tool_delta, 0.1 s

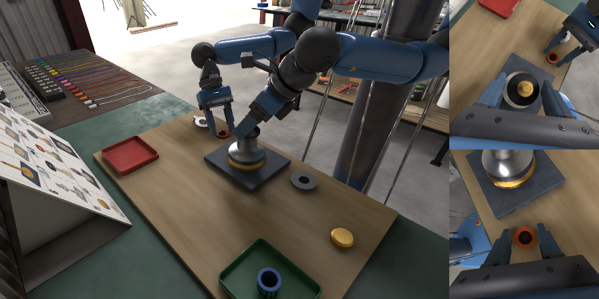R -17 408 645, 22 82 -53, -92 0 -39, 47. L 42 313 515, -51 82 27, 46 0 89, 65. Base. Camera 441, -2 60 80, 100 3 0

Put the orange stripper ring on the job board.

R500500500500500500506 L500500500500500500484 B500500500
